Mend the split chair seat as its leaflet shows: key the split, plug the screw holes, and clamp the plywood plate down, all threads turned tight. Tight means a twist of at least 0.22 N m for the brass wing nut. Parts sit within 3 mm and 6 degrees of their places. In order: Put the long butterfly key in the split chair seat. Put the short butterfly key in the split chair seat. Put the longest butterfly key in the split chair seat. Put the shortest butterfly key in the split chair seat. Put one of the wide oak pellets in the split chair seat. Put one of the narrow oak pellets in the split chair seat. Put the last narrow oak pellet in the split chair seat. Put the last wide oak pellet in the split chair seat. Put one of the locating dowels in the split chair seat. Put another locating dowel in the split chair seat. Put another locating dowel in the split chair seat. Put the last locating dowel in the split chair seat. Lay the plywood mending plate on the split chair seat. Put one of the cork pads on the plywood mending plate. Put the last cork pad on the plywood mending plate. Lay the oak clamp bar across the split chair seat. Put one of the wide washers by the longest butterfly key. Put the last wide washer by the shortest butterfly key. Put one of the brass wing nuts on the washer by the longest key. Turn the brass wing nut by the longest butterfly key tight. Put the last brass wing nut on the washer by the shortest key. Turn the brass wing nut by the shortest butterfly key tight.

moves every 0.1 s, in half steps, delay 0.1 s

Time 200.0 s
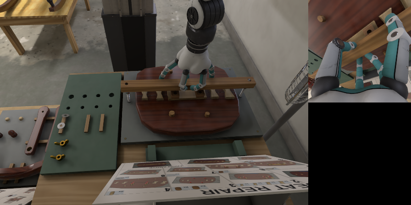C553 R532623362498600502506502400030t500474646i589470644m513517645r487517646l411471645e506474408

R498502504
R498502501
R498504501
R498504501
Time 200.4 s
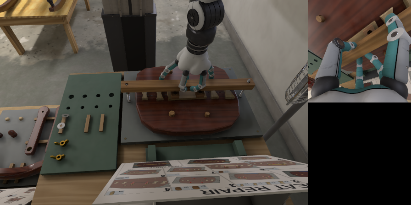C553 R532625362498600501506502400030t500474646i589470644m513517645r487517646l411471645e506475408

R497502502
R497502502
R497502502
R498502501
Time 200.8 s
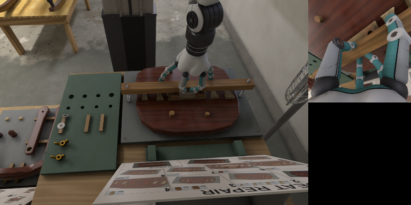C553 R532626362498600501506502400030t500474646i589470644m513517645r487517646l411471645e507476407

R498504501t500533477i500501501
R497504502502498499500
R497506502500498497500
R497504502
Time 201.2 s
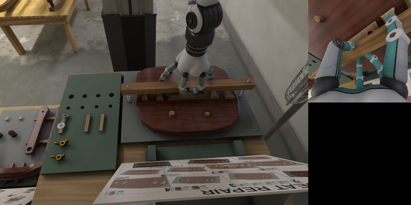C553 R532626362499600502506502400030t500474646i590471645m513517645r487517646l411471645e506476407

R498502504500502500500
hold
R497502502498502501500
R498496501500500500500
